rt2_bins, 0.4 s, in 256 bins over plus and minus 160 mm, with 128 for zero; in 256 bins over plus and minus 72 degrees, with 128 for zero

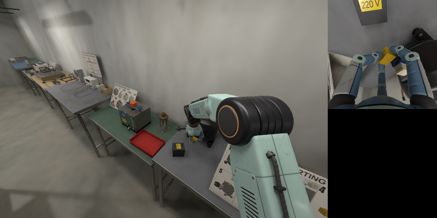R 554 -46 123, 6 -19 -98, 74 -64 18, 26, tips 0 -8 146, 26 13 150, -23 11 149. Base. Camera 61 201 699, 83 -8 -55, -10 -99 0

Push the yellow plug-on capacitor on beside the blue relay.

0 134 124 128 128 128 128 234 128 128 128 128 128 128 128 128 128 128 128 128
